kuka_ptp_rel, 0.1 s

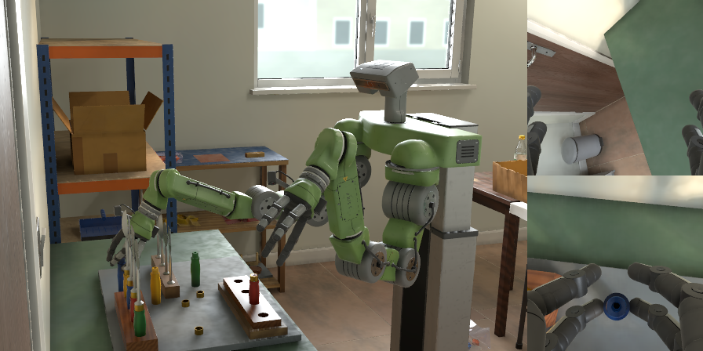R joints -8 49 40 25 29 -94 117, 808 -91 110, 56 9 -82, 16 -99 0, 23, tips 18 -19 147, 18 19 147, -18 20 147, -18 -18 147. L joints 33 23 74 66 117 158 141, 543 469 321, 66 33 -68, -29 -72 -63, 126, tips 18 74 147, 18 -74 147, -18 -74 147, -18 74 147. Torso joints 541. Base. Camera 922 1658 745, -28 -93 -22, -96 29 1

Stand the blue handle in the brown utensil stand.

R: GRIP(16.7)
R: SET_thumb({thumb_x 0.0, thumb_y 0.6, thumb_z -1.6})
R: SET_index({index_x 0.0, index_y -2.8, index_z -2.1})
R: SET_middle({middle_x 0.0, middle_y -2.1, middle_z -1.5})
R: SET_ring({ring_x 0.0, ring_y 2.5, ring_z -1.5})
